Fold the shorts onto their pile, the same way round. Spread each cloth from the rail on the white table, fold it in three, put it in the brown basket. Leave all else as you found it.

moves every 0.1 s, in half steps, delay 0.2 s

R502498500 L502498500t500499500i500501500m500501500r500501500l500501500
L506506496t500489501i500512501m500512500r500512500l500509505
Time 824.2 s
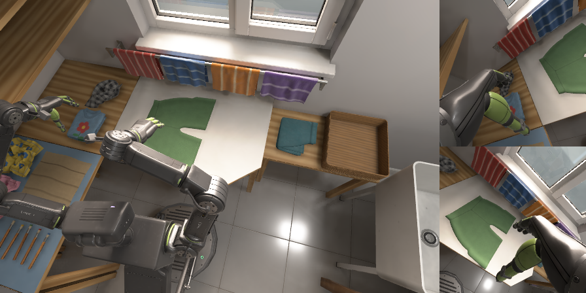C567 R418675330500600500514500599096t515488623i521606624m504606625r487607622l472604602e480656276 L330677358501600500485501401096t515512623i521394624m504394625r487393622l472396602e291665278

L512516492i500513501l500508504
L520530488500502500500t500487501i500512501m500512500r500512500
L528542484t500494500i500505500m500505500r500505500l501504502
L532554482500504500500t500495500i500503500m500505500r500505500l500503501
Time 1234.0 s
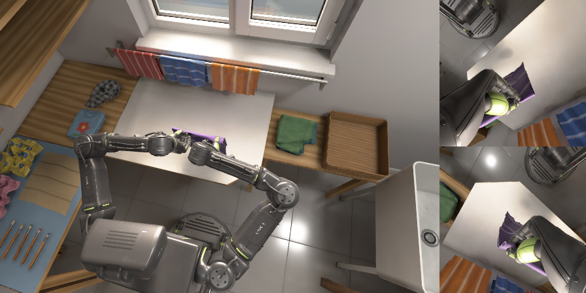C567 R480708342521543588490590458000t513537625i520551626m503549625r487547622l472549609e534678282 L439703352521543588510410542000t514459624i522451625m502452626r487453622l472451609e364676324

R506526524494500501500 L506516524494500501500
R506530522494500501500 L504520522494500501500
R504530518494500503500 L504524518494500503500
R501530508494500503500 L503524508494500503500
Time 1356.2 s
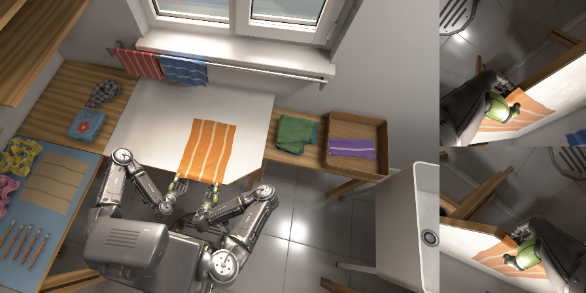C567 R475768308523503597499600497031t515523625i521568626m504570625r487570622l472572609e528725286 L425767322523504597501400504012t516461620i521437624m504432624r487430621l473428609e369720326

R500494498 L500492498t499515504l500498500
R500492498m500501500 L500492498r500499500
R500490498 L500492500i500498501
R500490500 L500490500
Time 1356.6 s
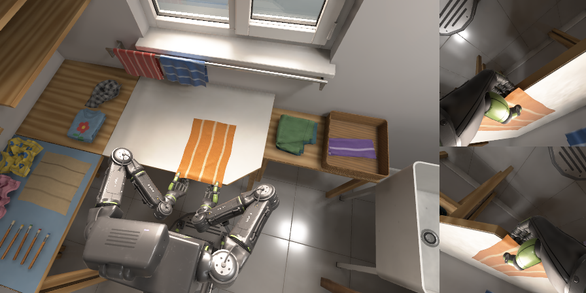C567 R475767307523503597499600497029t515524625i521569625m504569625r487570622l472572609e528725286 L425766322523504597501400504028t515474624i521431625m504431625r487430621l472428609e369719326

R500490500 L500488500
R500490498 L500488500
R500492498
Li500502499
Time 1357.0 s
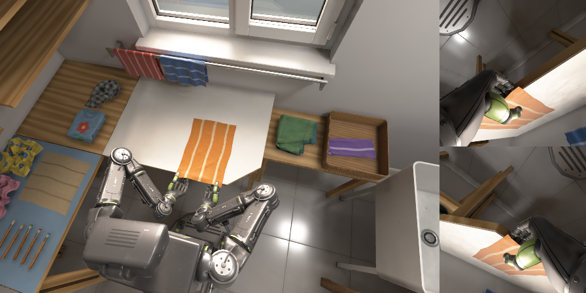C567 R475765307523503597499600497030t515524625i521569625m504569625r487570622l472572609e528724286 L425764322523504597501400504031t515475624i521429626m504431625r487430621l473428609e369718326

hold
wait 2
Rt500506500i500495500m500495500r500495500l500495500 Lt500495500i500504500m500505500r500505500l500505500
hold
Rt500506500i500495500m500495500r500495500l500495500 Li500504500m500505500r500505500l500505500
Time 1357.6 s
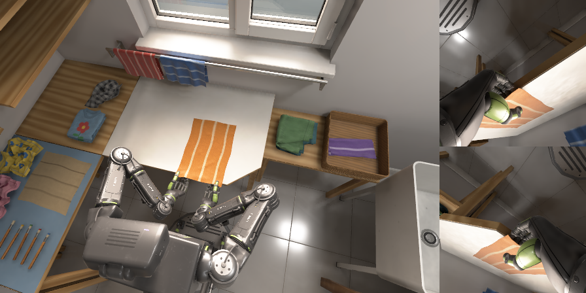C567 R475765308523503597499600497030t515524625i521569625m504569625r487570622l472572609e528724286 L425764322523504597501400504030t515475624i521431625m504431625r487430621l473428609e369718327

Rt500505500i500495500m500495500r500495500l500495500 Lt500496500i500504500m500505500r500505500l500505500
Rt500505500i500495500m500495500r500495500l500495500 Li500504500m500505500r500505500l500505500
Rt500505500i500494500m500495500r500495500l500494500 Lt500496500i500504500m500505500r500505500l500505500
Rt500505500i500494500m500495500r500495500l500494500 Lt500496500i500504500m500505500r500505500l500505500
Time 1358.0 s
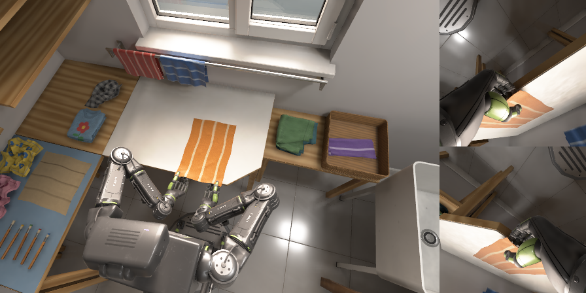C567 R475765308523503597499600497016t515532625i521562626m504562625r487563622l472565609e528724286 L425764322523504597501400504018t515470624i521436625m504437625r487437622l473435609e369718327

Rt500505500i500494500m500495500r500495500l501494500 Lt500496500i500504500m500505500r500505500l500505500
Rt500505500i500494500m500495500r500495500l501494500 Lt500496500i500504500m500505500r500505500l500506500
Rt500505500i500494500m500495500r500494500l500494500 Lt500496500i500505500m500505500r500505500l500506500
Rt500505500i500494499m500495500r500494500l500495500 Lt500496500i500505500m500505500r500505500l500506500
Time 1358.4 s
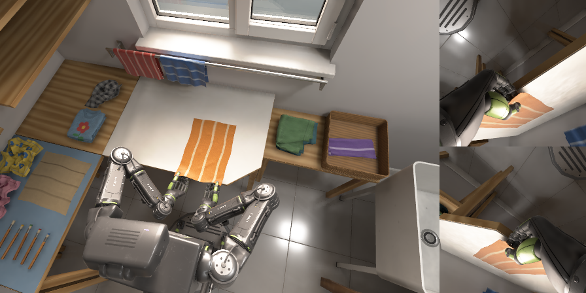C567 R475765308523503597499600497005t515537625i521556626m504557625r487557622l472559609e528724286 L425764322523504597501400504009t515466624i521441625m504443625r487443622l473441609e369718327

Rt500507499i500493498m500495499r500494500l500494500 Lt500496500i500505500m500505500r500505500l500506500
Rm500494499r500495500 Lt500496500i500505500m500506500r500505500
Rt500507498i499495499m500497499 Lt500495500i500505500r500504500
Rt501517493i499490496m501495497 Lt500494500i500506499
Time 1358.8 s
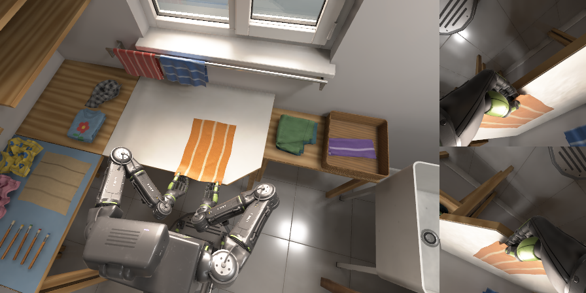C567 R475765308523503597499600497000t515539626i522552626m504553626r487550622l472551610e528724286 L425764322523504597501400504000t515461625i521446626m504450626r487449622l472449610e369718327

Rt502527489i498485494m501492496 Lt500492499i500506498
Rt503531486i498484493m501491495 Lt500492497i499506498m500503498
Rt503530487 Lt501482493i498511496m501506497
Lt503473488i498516494m501509495
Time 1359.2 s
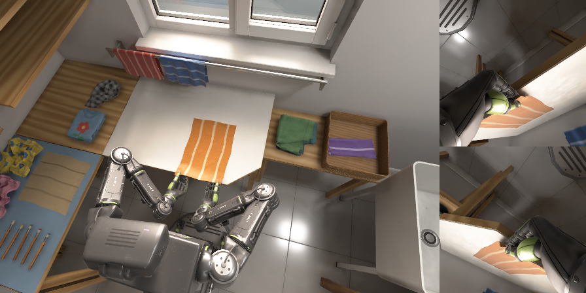C567 R475765308523503597499600497000t515540625i521550625m504552626r487547622l472549609e528724286 L425764322523504597501400504000t515461626i522448626m504451627r487453622l472451610e369718327

Lt504470486i498517492
Li498517493
Lt504472487
Rt505526488
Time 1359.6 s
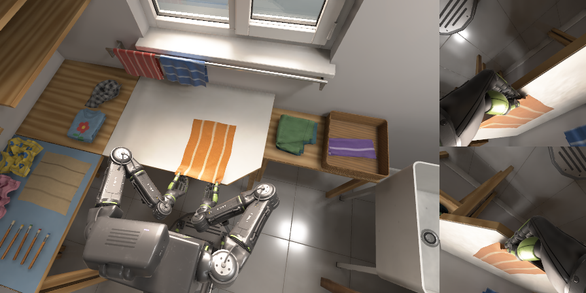C567 R475765308523503597499600497000t513543624i523547624m504551626r487547622l472549609e528724286 L425764322523504597501400504000t514459625i524451625m503452626r487453622l472451610e369718327

Lt507473488
L500498500
R500498500 L500498502
R500498502 L500498502
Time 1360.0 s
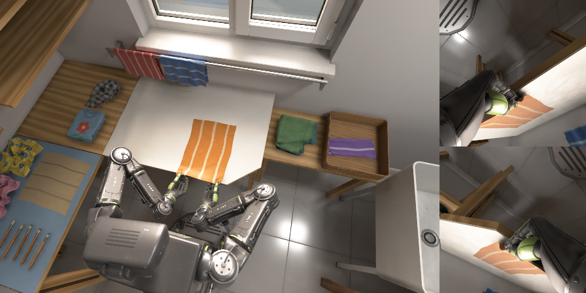C567 R475765308523503597499600497000t513544624i522547624m504551626r487547622l472549609e528724286 L425764322523504597501400504000t510458624i517450625m502451627r487453622l472451610e369718327

R500498504 L500498502
R502498504 L502498504
R502498502
R500498500 L500498502
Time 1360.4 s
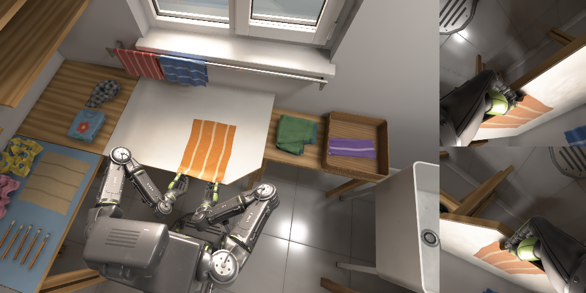C567 R475765309523503597499600497000t513544624i522547624m504551626r487547622l472549609e529723286 L426764323523504597501400504000t510458624i517450625m503451627r487453622l472451610e369718327

hold
hold
hold
R500488498498500500500 L500488498498500500500
R500476500494500501500 L500476498496500502500
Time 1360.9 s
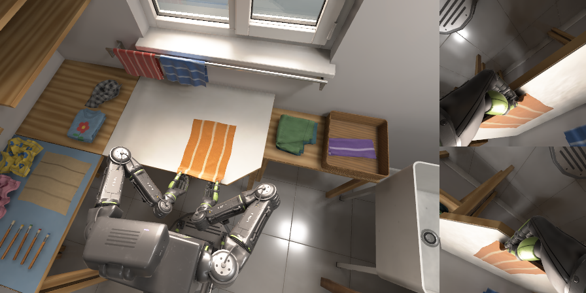C567 R475765309523503597499600497000t513544624i522547624m504551626r487547622l472549609e529723286 L426764323523504597501400504000t510458624i517450625m503451627r487453622l472451610e369717327

R500468500492502503500 L500468500492500503500
R498474502494502503500 L502478500
R498486500
L500498500
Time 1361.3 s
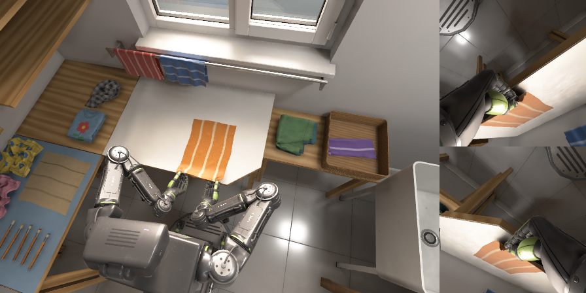C567 R475760309524508597498600493000t513544624i522547624m504551626r487547622l472549609e530720287 L426759324523508597502400508000t510458624i518450625m503451627r487453622l472451610e367714327

hold
L500498498
hold
R502498502498500500500 L500496500498500500500
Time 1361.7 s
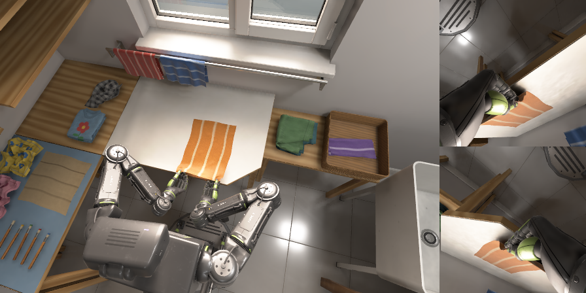C567 R475759309524508597498600492000t513544624i522547624m504551626r487547622l472549609e530720287 L426759324523508597502400508000t510458624i518450625m503451627r487453622l472451610e367714327

R503494506494500501500 L501494506494500503500
R503490512488500503500 L503490512488500503500
R506486518482500504500 L506484518482500504500
R506478520478500506500 L504478520478500506500
R504472518474500506500 L504472518474500506500
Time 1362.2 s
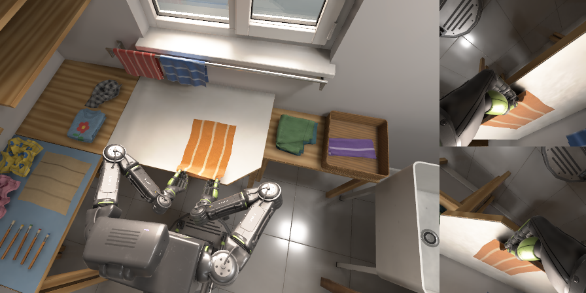C567 R476758311523515596497599485000t513544624i522546624m504551626r487547622l472549609e533716286 L427758326523515596504401514000t510458624i518450625m503451627r487453622l472451610e364709327

R503468514473500507500 L503466512473500507500e474448498
R501462506475500508500 L503462506474500506500
R500456502475500508500 L500456502474500506500
R500450500473500507500 L500450502473500507500
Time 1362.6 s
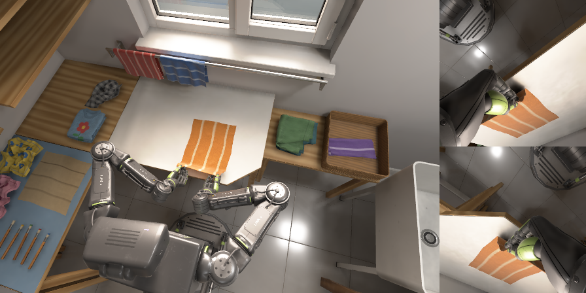C567 R477753315522534591492594466000t513544624i522546624m504551626r487547622l472549609e537708284 L427752329522534591509406533000t510458624i518450625m503451627r487453622l472451610e359699327

R500444498473502507500 L500444502473500507500
R500440498474502506500 L498442500474498506500
R500440498478500506500 L498442498478498506500
R500440496484500504500 L500442496484500505500
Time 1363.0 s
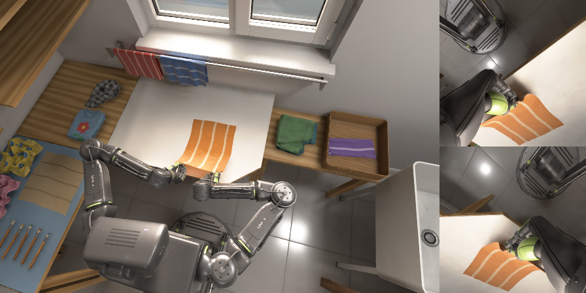C567 R477743315520553582487585448000t513544624i522546624m504551626r487547622l472549609e539700283 L428742329520553582513415552000t510458624i518450625m503451627r487453622l472451610e355690326

R499444494490500503500e498454498 L500444496490500503500
R497446494494500501500e498442496 L500446496494500501500
R497444492496500500500e497446494 L497446494496500500500
R497442490496500500500e494458497 L497446492496498502500
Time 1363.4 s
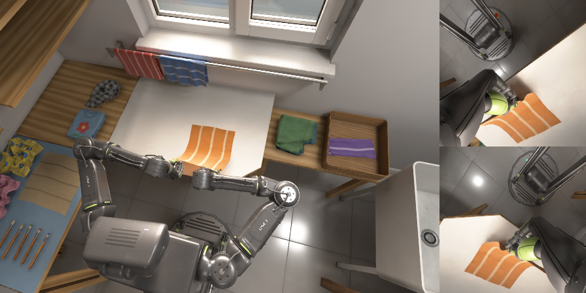C567 R477731314518563576485578439000t513544624i522546624m504552626r487547622l472549609e539689283 L427730328519563576515422561000t510457624i518450625m503451627r487453622l472451610e355684325

R499442490496500500500e497456492 L499444490
R499442490e497444486 L499442490498500502500
R497446488498500502500e497452486 L497446490496500500500
R497450488496502502500 L497448490
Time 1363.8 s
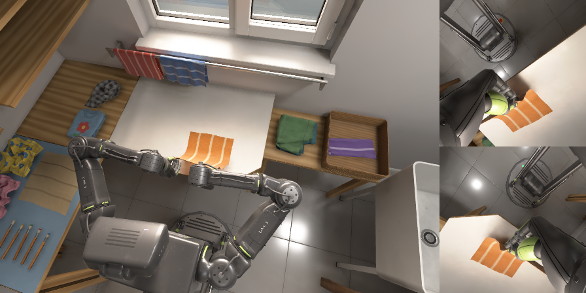C567 R476719312518565574485576437000t513544624i522546624m504552626r487547622l472549609e538678281 L427718327518565574515424563000t510457624i518450625m503451627r487453622l472451610e355677323

R499456492 L499456492498500500500
R499466494498500500500e493474493 L499468492498500502500
R499478494e497476490 L499480494
R500490496
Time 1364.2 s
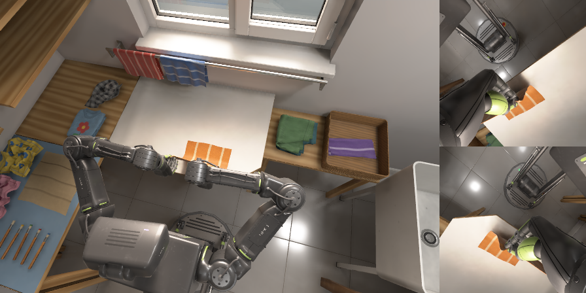C567 R476709311518567572484575435000t513544624i522546624m504552626r487547622l472549609e537672279 L426708325518567572516425565000t510457624i518450625m503451627r487453622l472451610e356672322

hold
hold
hold
hold
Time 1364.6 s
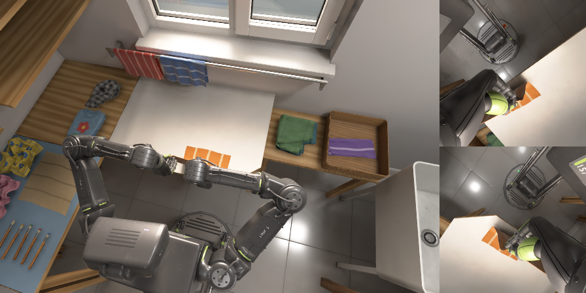C567 R476707310517567572484574435000t513544624i522546624m504552626r487547622l472549609e537670278 L426706324518567572516426565000t510457624i518450625m502451627r487453622l472451610e356672322

R502502504 L502500504
R505506512 L503504512
R508510519498500500500 L508510521498500500500
R510512525 L511512527
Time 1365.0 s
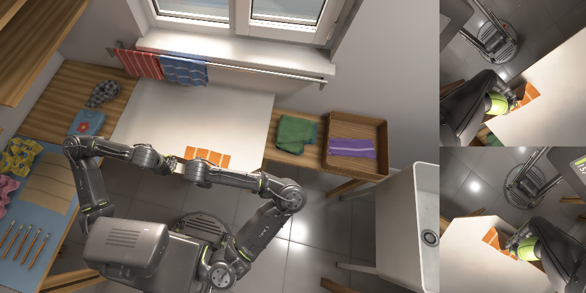C567 R476708311517567572484574435000t513544624i522546624m504552626r487547622l472549609e537671278 L427706325518567572516426565000t510457624i518450625m502451627r487453622l472451610e356672322

R513516527498500500500 L511516527498498500500
R511520527498500500500 L511520527
R511522529 L509524527498500500500
R511526527 L509526527
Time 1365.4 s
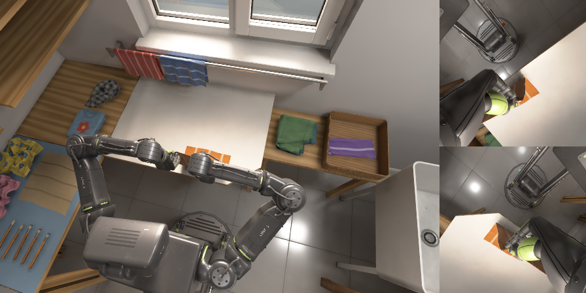C567 R478711317517568571484573434000t513544624i522546624m504552626r487547622l472549609e538675279 L429710331517568571516427566000t510457624i518450625m502451627r487453622l472451610e358676324

R509528527498500500500 L509528527
R508530525 L508528525e504510504
R508530525 L506528526
R508528525 L508530525498500500500
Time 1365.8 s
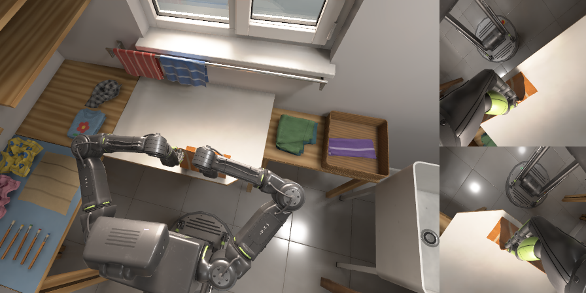C567 R480718324517569570484572432000t513544624i522546624m504552626r487547622l472549609e538680281 L431717338517569571516427567000t510457624i518450625m502451627r487453622l472451610e359679325

R509528527 L508530525
R509530527500500500500 L507528527
R508528525 L506528526
R509528527498500500500 L508528525500500500500
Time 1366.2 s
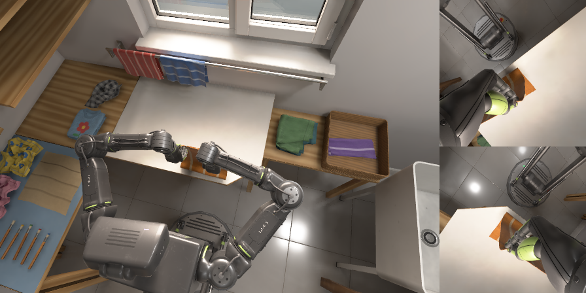C567 R482725330517570570484572432000t513544624i522546624m504552626r487547622l472549609e539684282 L433723344517570570516428568000t510457624i518450625m502451627r487453622l472451610e360683326

R509526527e495510507 L508528525
R508526525 L507526527
R508524523 L506524526498500500500
R506522522500500500500 L506520522
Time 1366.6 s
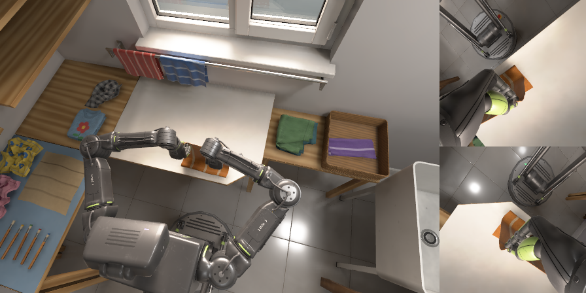C567 R484731336517570569484571431000t513544624i522546624m504552626r487547622l472549609e538687283 L435730351517570569516429568000t510457624i518450625m502451627r487453622l472451610e362687327

R505516516 L504516516
R503510510 L503512510
R500504504 L500504504
hold
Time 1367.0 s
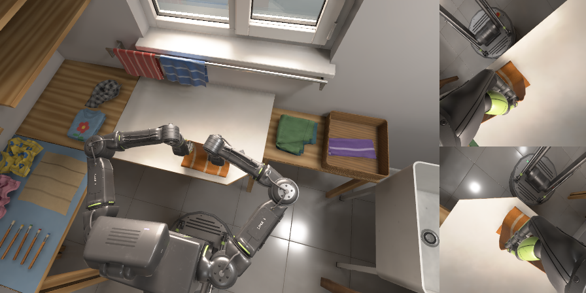C567 R485736340517571569484571431000t513544624i522546624m504552626r487547622l472549609e537689284 L436735355517571569516429569000t510457624i518450625m502451627r487453622l472451610e363689328

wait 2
L500498498
R500498500 L500498500
R502498504 L500498502
R503498506 L502500504
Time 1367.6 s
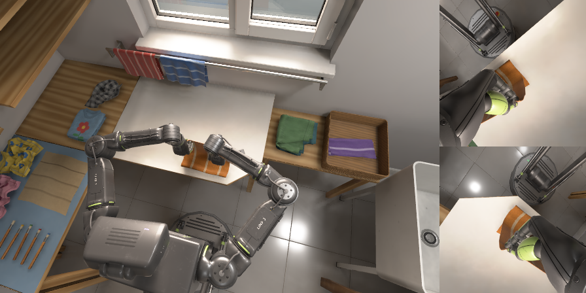C567 R486737341517571569484571431000t513544624i522546624m504552626r487547622l472549609e537690284 L436735356517571569516429569000t510457624i518450625m502451627r487453622l472451610e363690328

R503500510 L503500508
R503500514 L503500512
R504500516 L503500514500500502500
R504500516 L503500514
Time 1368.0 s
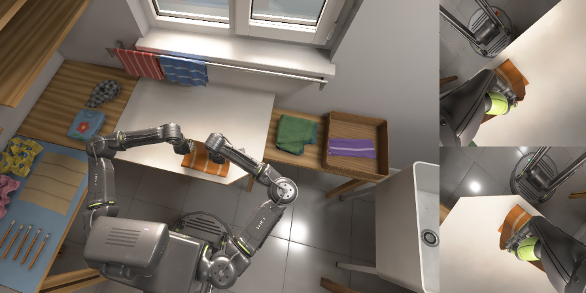C567 R486737344517571569484571431000t513544624i522546624m504552626r487547622l472549609e536690285 L437736358517571569516429569000t510457624i518450625m502451627r487453622l472451610e365690328

R506500518 L504500516
R504500516 L503502514
R503500514 L503502512
R503500512 L503500512
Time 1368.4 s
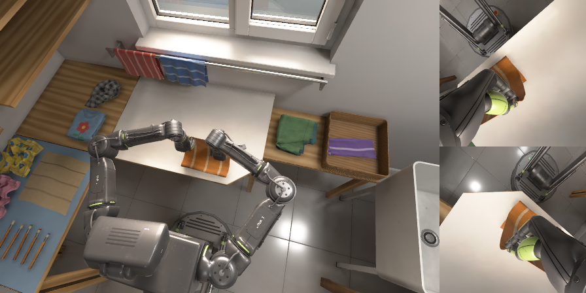C567 R487737348517571569483571431000t513544624i522546624m504552626r487547622l472549609e535690286 L438736361516571569517429569000t510457624i518450625m502451627r487453622l472451610e367690328

R503500510 L503498510
R503498506
L500498500
hold
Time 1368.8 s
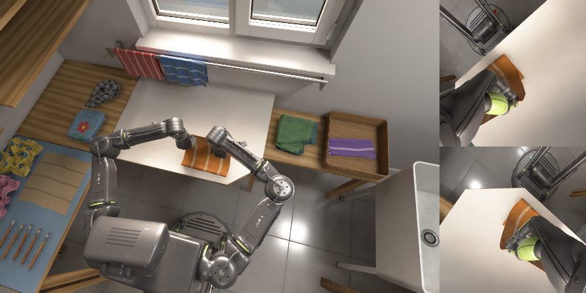C567 R488738350517571569484571431000t513544624i522546624m504552626r487547622l472549609e534691287 L438737364516571569517429569000t510457624i518450625m502451627r487453622l472451610e368691329

hold
R501498506500500502500
R503498512 L500496498500502500500
R503498514
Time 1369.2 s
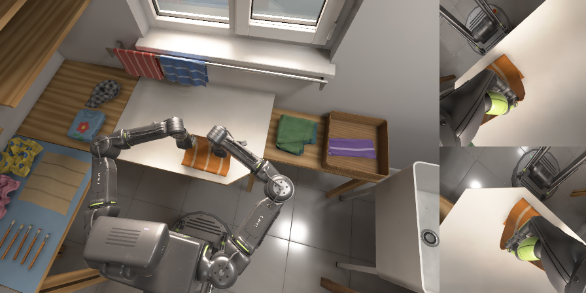C567 R488738351517571569483571431000t513544624i522546624m504552626r487547622l472549609e534691287 L438737364516571569517429569000t510457624i518450625m502451627r487453622l472451610e368691329

R501496510 L498496498500500498500
R497498494 L497498492
R494498478 L496498484
R493498469 L494498478
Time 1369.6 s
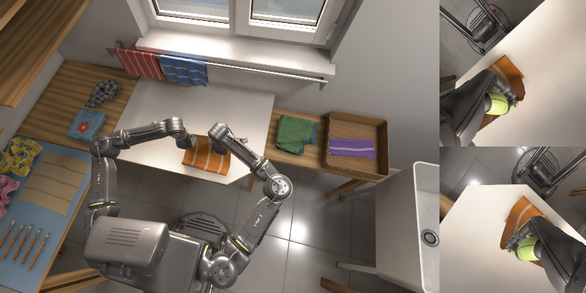C567 R488738353516571569483570431000t513544624i522546624m504552626r487547622l472549609e533691288 L438737364517571569517429569000t510457624i518450625m502451627r487453622l472451610e367691328

R492498463e511494491 L494498474
R492500463 L493500473
R491500467 L494500474
R491504471 L494504476
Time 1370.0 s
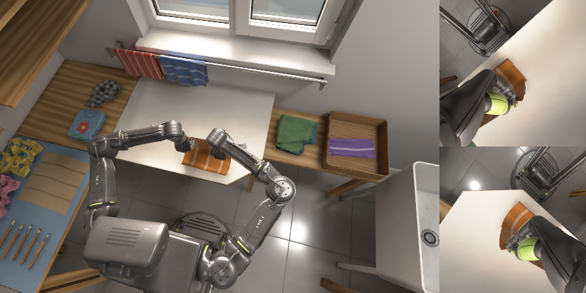C567 R487738346516571569483571431000t513544624i522546624m504552626r487547622l472549609e536690285 L437737359517571569517429569000t510457624i518450625m502451627r487453622l472451610e365691328

R493508473 L494510476
R494514474 L494514476e494502499
R494518476 L494518476e494502499
R494522476 L494520478
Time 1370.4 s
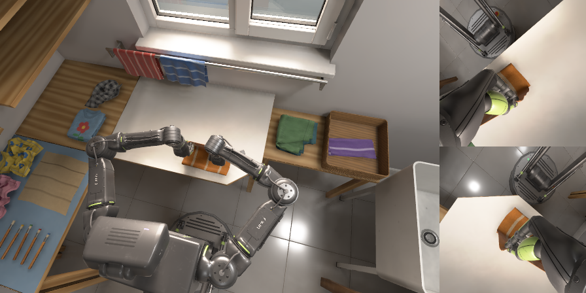C567 R485739341516571569483571431000t513544624i522546624m504552626r487547622l472549609e537691284 L436739355517571569517429569000t510457624i518450625m502451627r487453622l472451610e363691328

R494522476 L494522478
R496522476 L494522476
R496522476 L494522476
R494520478 L494520478
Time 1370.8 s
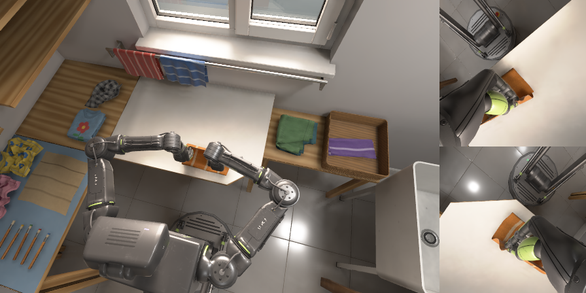C567 R484745335516571569483571431000t513544624i522546624m504552626r487547622l472549609e539694283 L435744349517571569517429569000t510457624i518450625m502451627r487453622l472451610e361693328

R494518478 L494518478
R494520478 L496520478
R494520478 L496520478
R496518478 L494518480
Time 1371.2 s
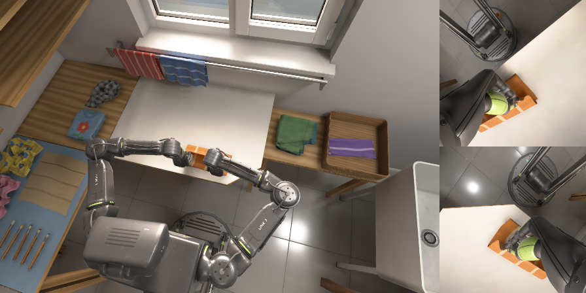C567 R483750331516571569483571431000t513544624i522546624m504552626r487547622l472549609e540697282 L434749345517571569517429569000t510457624i518450625m502451627r487453622l472451610e360696327

R496516482 L495514484
R497512486 L497512488
R497508488 L497508490
L497504494
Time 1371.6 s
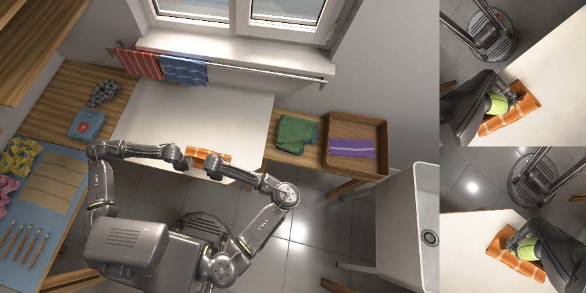C567 R482754328516571569483571431000t513544624i522546624m504552626r487547622l472549609e541698282 L433752342517571569517429569000t510457624i518450625m502451627r487453622l472451610e359698327

L500500496
hold
hold
hold
R500502496 L500500498
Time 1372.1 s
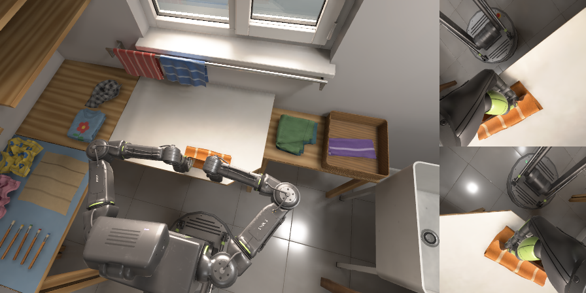C567 R482754327516571569483571431000t513544624i522546624m504552626r487547622l472549609e541699281 L433754341517571569517429569000t510457624i518450625m502451627r487453622l472451610e359699327

R497506494 L498504496
R497508490 L497508492
R497510486e498502500 L497510490
R496514484 L499512488
R496516484 L499514488
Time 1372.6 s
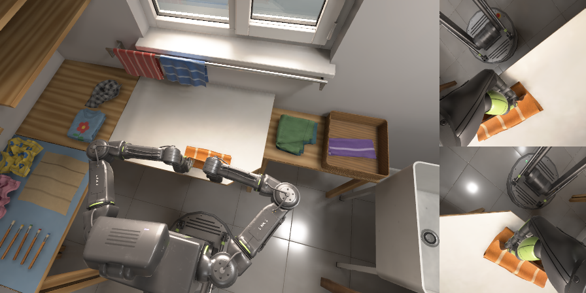C567 R482756325516571569483571431000t513544624i522546624m504552626r487547622l472549609e541700281 L432755340517571569517429569000t510457624i518450625m502451627r487453622l472451610e359699327

R499516486 L497516488
R499512488 L497512490
R497508490 L497508492
R497506492 L497506494
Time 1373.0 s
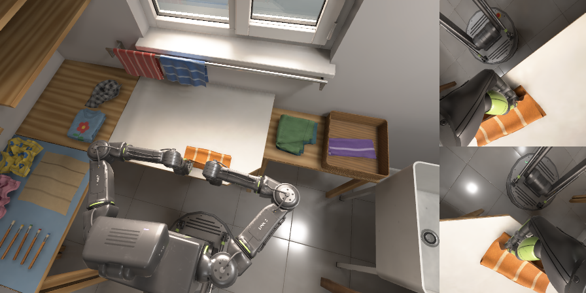C567 R481760323516571569483571431000t513544624i522546624m504552626r487547622l472549609e541702281 L432759338517571569517429569000t510457624i518450625m502451627r487453622l472451610e359701327

hold
R500500496 L500500498
hold
hold
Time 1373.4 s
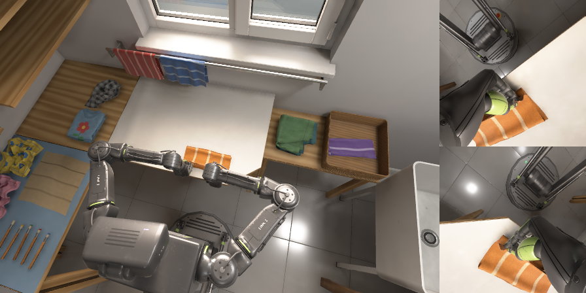C567 R481761321516571569483571431000t513544624i522546624m504552626r487547622l472549609e541702281 L432760337517571569517429569000t510457624i518450625m502451627r487453622l472451610e359702327

R500496498500502498500t505525489i497489495 L500496498t507474489
Rt504515493i498495497m500497497r500505500l499505501 Lt506484493i502508497m502503496r500495501l499495500
R500494498500500498500t503495499i499509501m500509499r500511500l498513501 L500494498t505503499i502495500m501490499r500489500l498489501
R500494498t503481501i499520501m500514500r499520500l499523500 L500494498t504517500i502486500m501483499r499480500l499481501
R500494498t503478501i499520500m500516499r500515500l500518500 L500494496t504519500i502480500m501485499r500484500l501482500
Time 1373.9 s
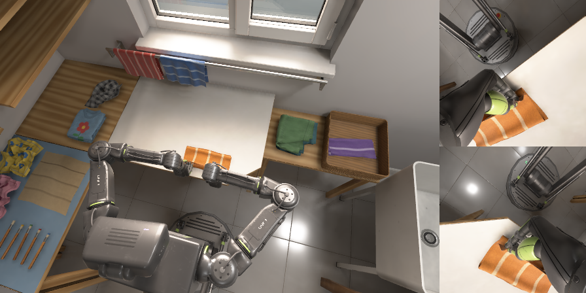C567 R481761321517571569483571431000t512545624i522548625m504553626r487550622l472551610e541702281 L432760337517571569517429569000t511458624i519451625m503449627r487450622l472448609e359702327

R500494496t502481501i499518500m500511500r501509499l501509499 Lt503517500i502481499m501488499r501490499
R499496494502500500500t500493500i500507500m500504500r501505500l502503499 L497496494502500500500t501507500i501491500r501495500l501495499
R497496492504500500500t500499500i500502500l501501499 L497496490504500498500t500501500i500498500m500498500r500497500
R497498488504500500500 L497496486504500498500
